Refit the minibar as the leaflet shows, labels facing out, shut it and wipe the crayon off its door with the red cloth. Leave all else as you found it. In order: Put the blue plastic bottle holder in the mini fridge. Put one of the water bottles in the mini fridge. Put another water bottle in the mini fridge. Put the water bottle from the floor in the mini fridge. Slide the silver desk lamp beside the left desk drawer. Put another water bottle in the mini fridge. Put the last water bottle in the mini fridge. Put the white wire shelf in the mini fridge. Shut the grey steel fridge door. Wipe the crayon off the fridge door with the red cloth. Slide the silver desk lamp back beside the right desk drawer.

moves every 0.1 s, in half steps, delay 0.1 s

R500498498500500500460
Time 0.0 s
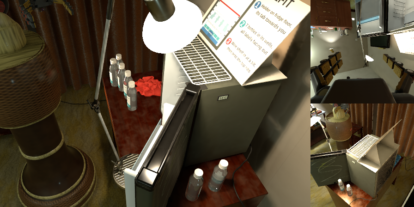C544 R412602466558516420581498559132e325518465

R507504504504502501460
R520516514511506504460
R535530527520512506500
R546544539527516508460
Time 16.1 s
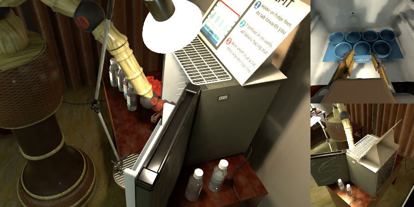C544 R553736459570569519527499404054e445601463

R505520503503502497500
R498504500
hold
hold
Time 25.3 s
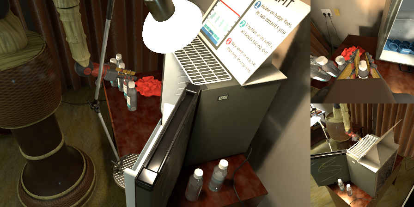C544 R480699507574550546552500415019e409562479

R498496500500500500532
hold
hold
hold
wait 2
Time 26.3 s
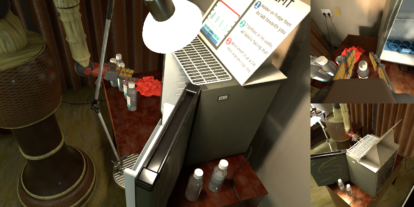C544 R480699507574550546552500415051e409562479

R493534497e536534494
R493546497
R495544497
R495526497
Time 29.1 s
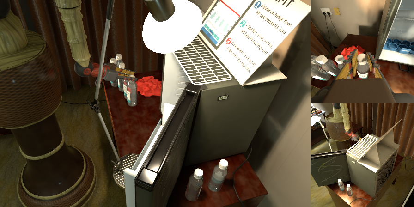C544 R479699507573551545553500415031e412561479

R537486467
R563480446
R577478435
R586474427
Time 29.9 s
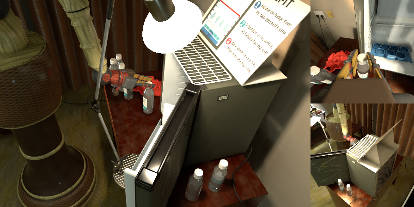C544 R504694486573551546553501415031e418560466

R602472464
R607470485
R609468501
R609472520
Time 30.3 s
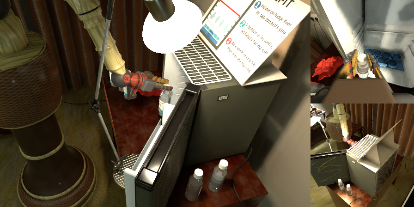C544 R529689478573551546553500415031e427563464

R606480531
R603492538
R604502539
R600510542
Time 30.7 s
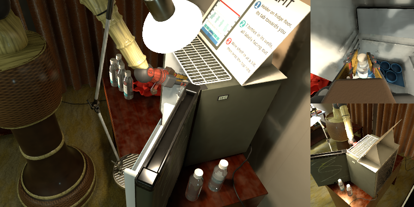C544 R551687484573551546553500415031e437571469

R594510544
R574506536
R551500527
R522496513
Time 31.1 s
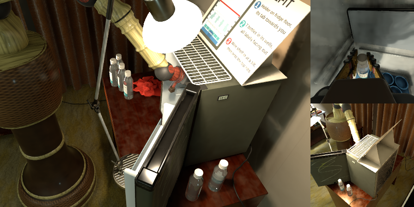C544 R568691491573551546553500415031e444579473

hold
hold
R495494503
hold
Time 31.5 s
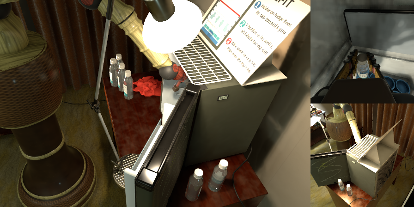C544 R572691493573551545553500415031e445581474

hold
hold
R497494503
hold
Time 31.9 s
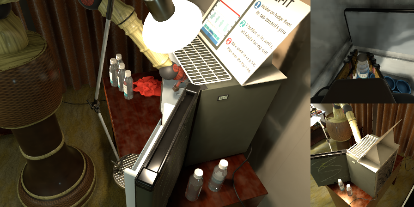C544 R572691493573551545553500415031e445582475

hold
hold
R491498498
R486502495
R488510494
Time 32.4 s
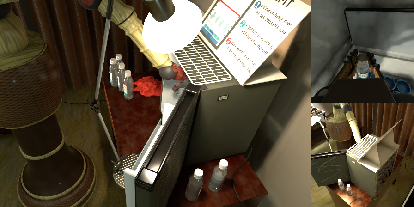C544 R571692493573551545553500415031e445582474

R493514497
R496518501
R496514501
R494510501
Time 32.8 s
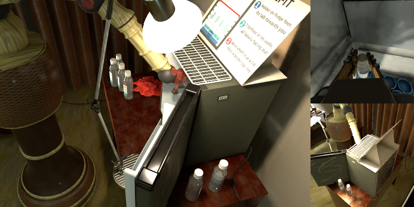C544 R571696493573551546553500415031e446586474

hold
hold
hold
hold
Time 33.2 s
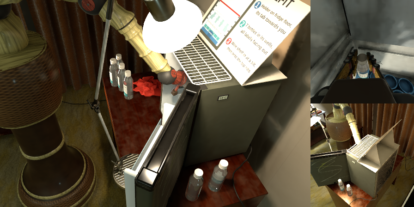C544 R571697493573551546553500415031e446586474

hold
R496492499
R495492497498500500500
hold
hold
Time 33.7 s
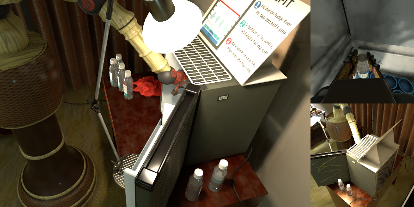C544 R571697492573551546553500415031e446586474

R494492499
hold
R496498501
R496510501
R496516501500500500514
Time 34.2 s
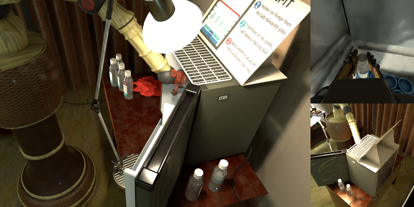C544 R571697492573551545553500415031e446586474

hold
hold
hold
hold
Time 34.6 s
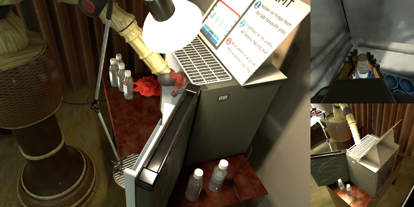C544 R571699492573551546553500415031e446588474

hold
hold
hold
R486490495
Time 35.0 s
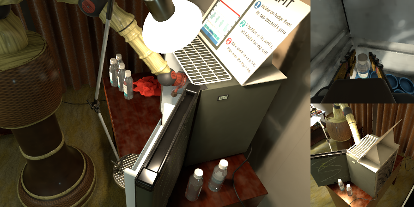C544 R570699492573551545553500415045e446588474

R470478484e486486493
R446466470500500500511
R422460457
R407466452500502500500
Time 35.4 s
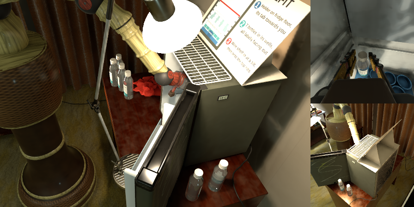C544 R564695488573551545553500415045e441580471

R397480454
R391492464
R388496471
R386496477502500500500
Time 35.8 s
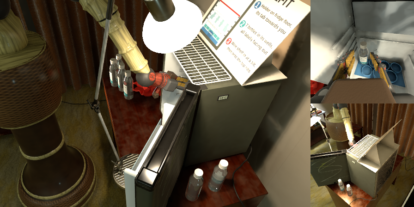C544 R546692480574551544551500414056e434571466

R383496484e453472482
R382496497e451476491
R384496515500500500500
R390496530
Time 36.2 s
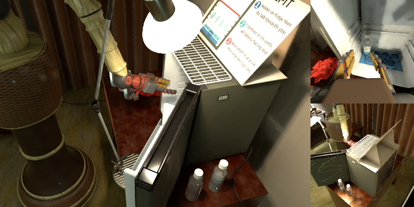C544 R520691477574550544551500414056e421562464

R395496543500502500500
R411496543
R431496537
R456498523
